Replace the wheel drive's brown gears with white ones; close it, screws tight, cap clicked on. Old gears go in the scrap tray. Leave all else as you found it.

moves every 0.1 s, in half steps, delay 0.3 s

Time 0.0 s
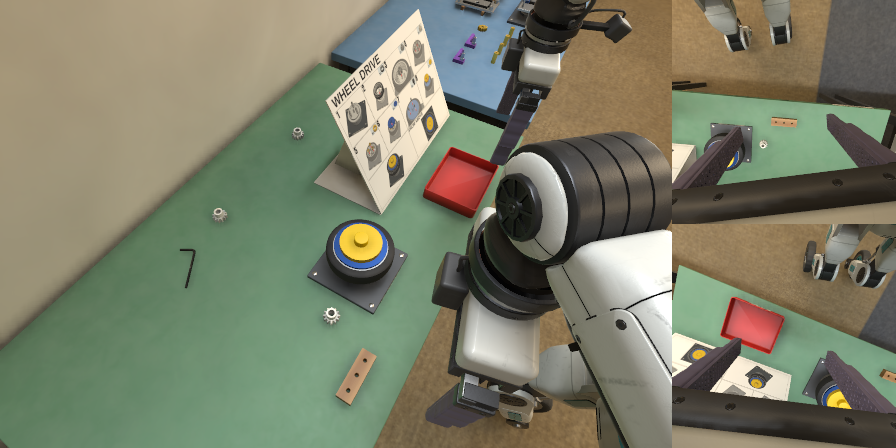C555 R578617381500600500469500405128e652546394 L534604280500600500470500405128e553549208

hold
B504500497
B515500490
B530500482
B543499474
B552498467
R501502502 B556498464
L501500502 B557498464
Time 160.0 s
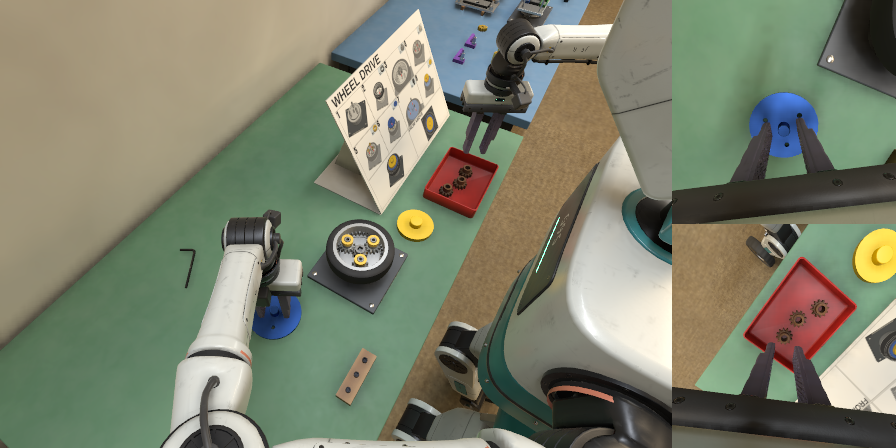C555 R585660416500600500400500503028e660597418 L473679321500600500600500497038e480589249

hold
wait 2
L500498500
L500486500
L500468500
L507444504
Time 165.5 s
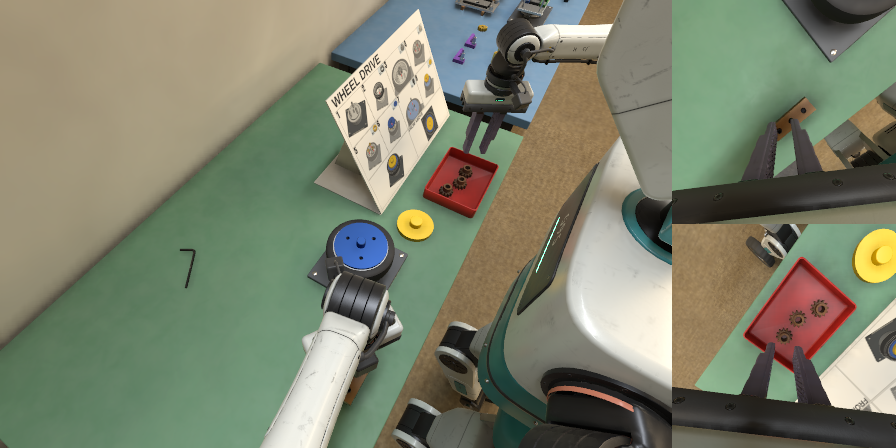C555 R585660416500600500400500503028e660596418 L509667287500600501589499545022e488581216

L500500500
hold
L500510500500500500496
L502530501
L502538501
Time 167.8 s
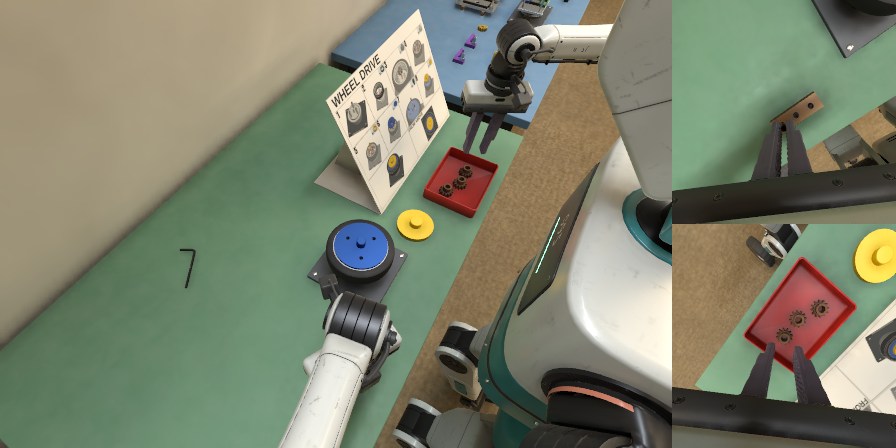C555 R585660416500600500400500503028e660596418 L509664289499600500582500558008e487578221

L501456598502440501500e502456594
L500462600502440501500e508464594
L499474604502442501500e512474595
L498486606502442501500e515484598
L500496606502442501500e520492597
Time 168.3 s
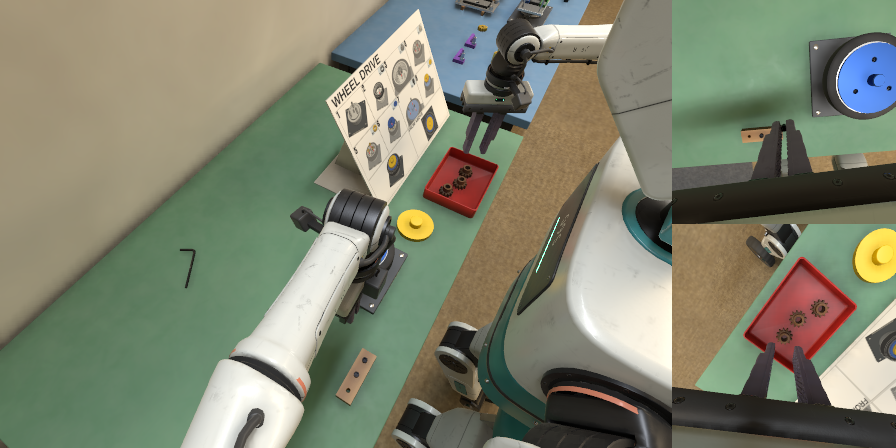C555 R585660416500600500400500503028e660596418 L509650315500600499537500593008e486566249

L501504604502442501500e525498595
L499512589502450501500
L498516570502460501500
L497512539502478501500
L499504512502494501500
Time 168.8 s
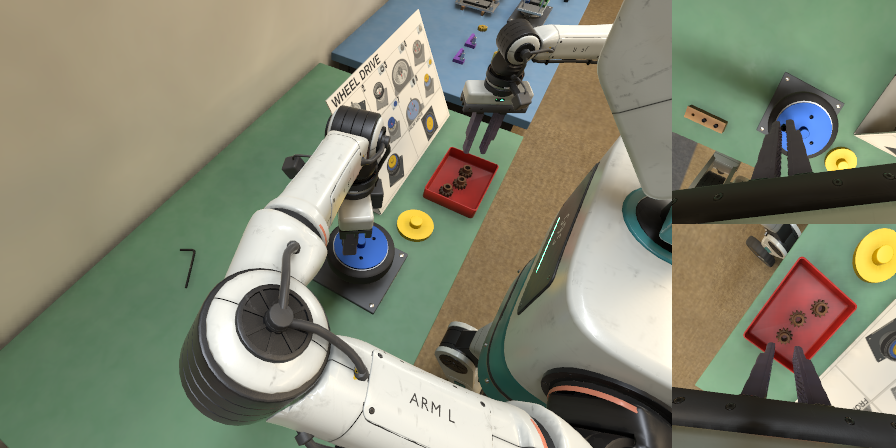C555 R585660416500600500400500503028e660596418 L509648344500600499482501598008e492564276

hold
hold
L499518498
L499534498
L500530500
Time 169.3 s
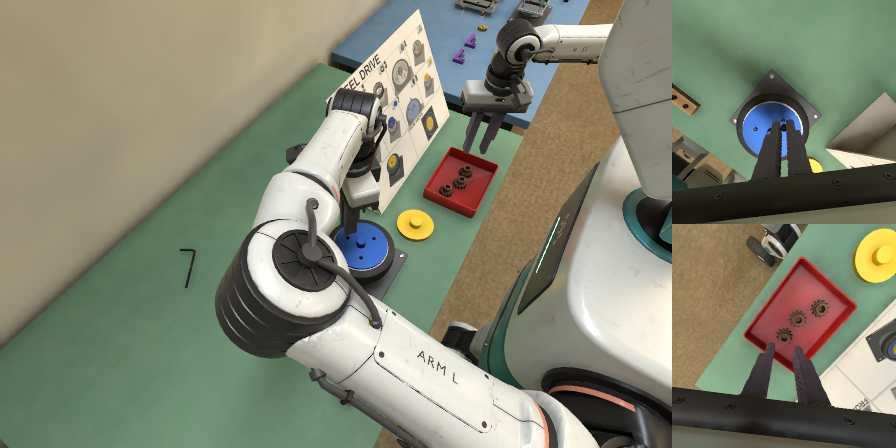C555 R585660416500600500400500503028e660596418 L509649351500600500468500595008e493565280

L500518500
L500512500
L500510500
L500506500
hold
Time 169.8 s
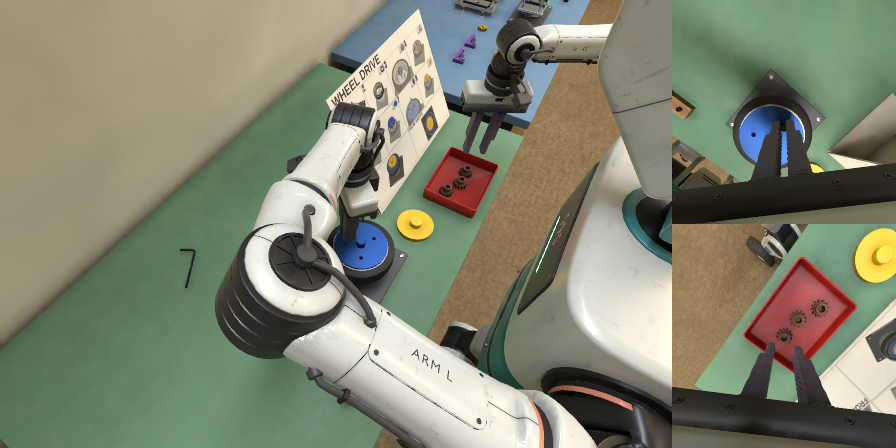C555 R585660416500600500400500503028e660596418 L509655351500600500468500595008e492568281

hold
L500502500500544500500
L500502500500590500500
L500502500500604500500
L500502500500606500500
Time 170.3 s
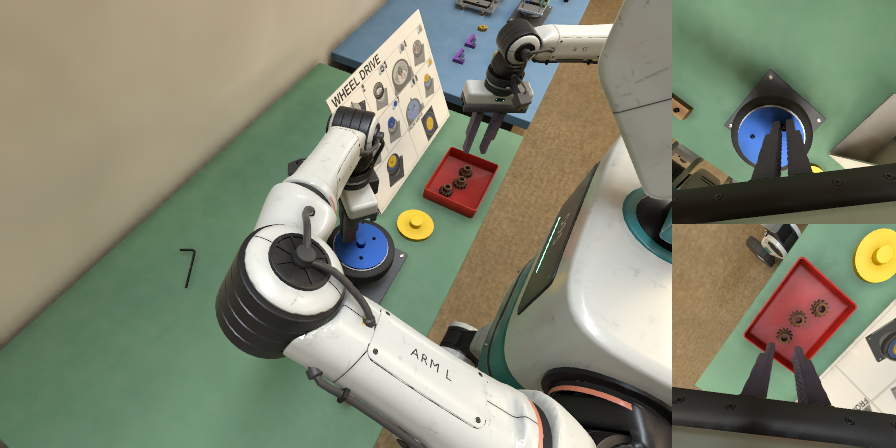C555 R585660416500600500400500503028e660596418 L509656351500600500482500598008e492569281

L500502500500606500500
L500502500500606500500
L500502500500606500500e496512499
L500502500500606500500
L500502500500604500500
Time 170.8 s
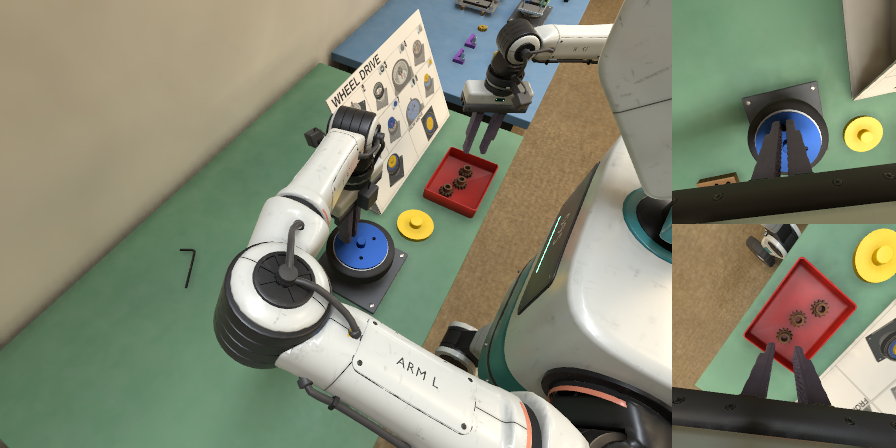C555 R585660416500600500400500503028e660596418 L509656351500600500574500567008e489575280

L500502500500604500500
L500502500500606500500
L500502500500598500510
L500502500498560499503
L499502498498520499500
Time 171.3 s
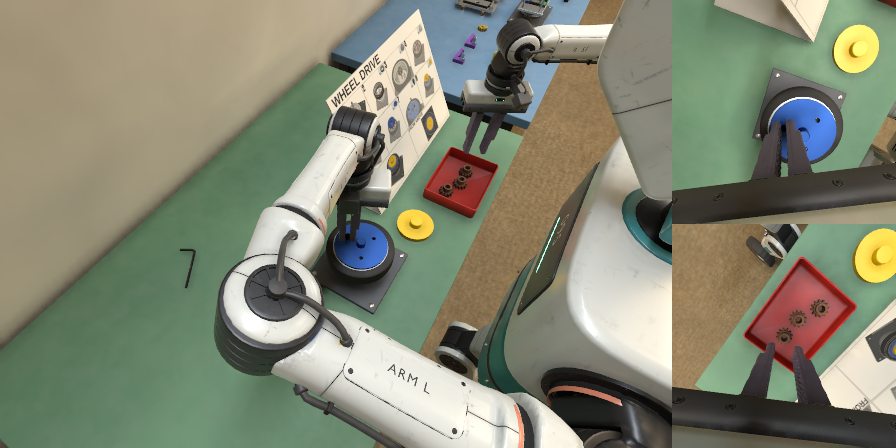C555 R585660416500600500400500503028e660596418 L509657351500600500596500472008e488579280

L496502493
L493502488
L494502492
hold
hold
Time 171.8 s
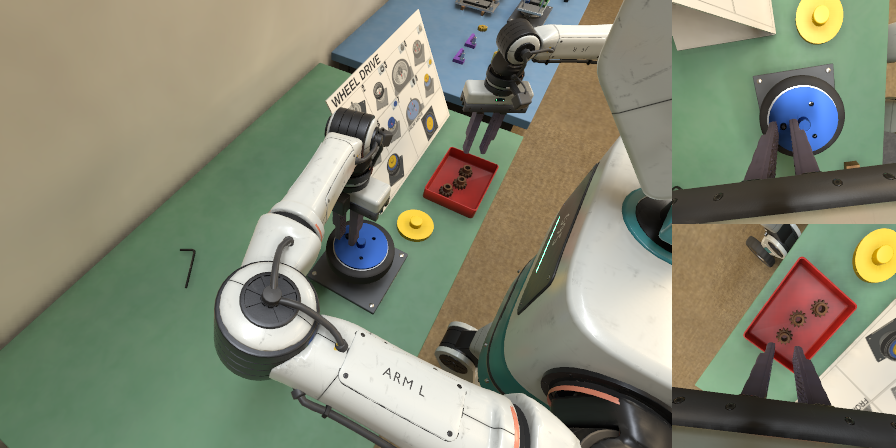C555 R585660416500600500400500503028e660596418 L508657350500600500585500448011e487580279

hold
hold
L519500512
L531500522
L512500524
L485500514501502498500
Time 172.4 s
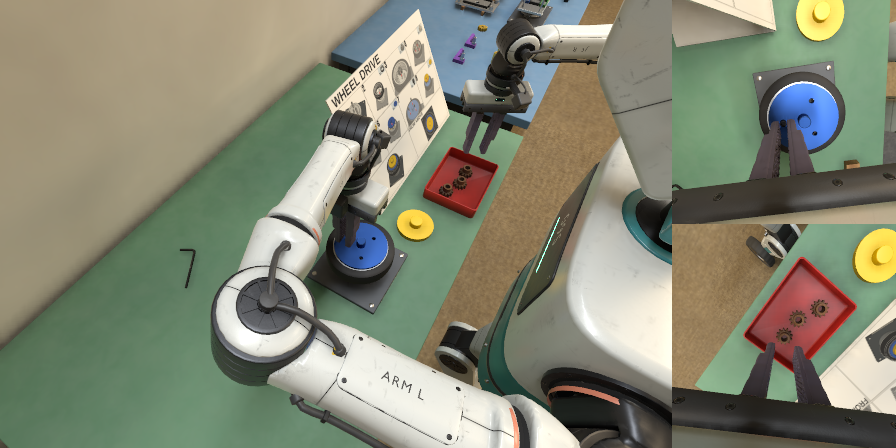C555 R585660416500600500400500503028e660596418 L509657350499600500586500448012e488580280

L471500492
L468500474
L487500473e491490474
L513498483e499484489
L529498506
